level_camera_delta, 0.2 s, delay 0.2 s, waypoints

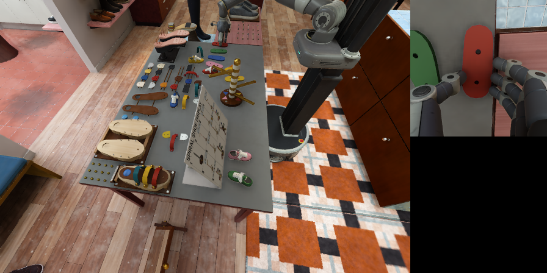R 137 827 1562, 0 100 0, 24 0 97, 44, tips 0 -34 176, 30 33 178, 0 33 178, -30 33 178. Base. Camera 858, -1 84 55, 100 1 0

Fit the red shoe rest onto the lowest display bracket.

R500500500500501499490t500509498i500495499m500495499r500495499 B500500500
